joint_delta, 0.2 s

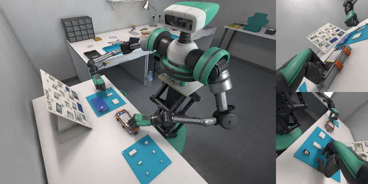R joints 44 63 -43 77 111 -81 -90, 457 -353 832, 0 5 -100, 0 100 5, 7, tips 17 31 106, 18 63 108, 6 43 75, -9 40 66, -21 39 59. L joints 1 37 -27 119 33 -20 -4, 457 59 839, 47 -38 -79, -61 50 -61, 0, tips 21 -44 80, 17 -48 124, 6 -44 74, -10 -40 66, -23 -39 60. Torso joints 254. Base. Camera 719 471 1527, -45 -60 -66, -81 59 2

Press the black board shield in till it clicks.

R493485497480491509484501t500500500i500500500m500500500r500500500l500500501 L503496503506495471506500t500500500i499500500m500500500r500500500 T499 B500500500
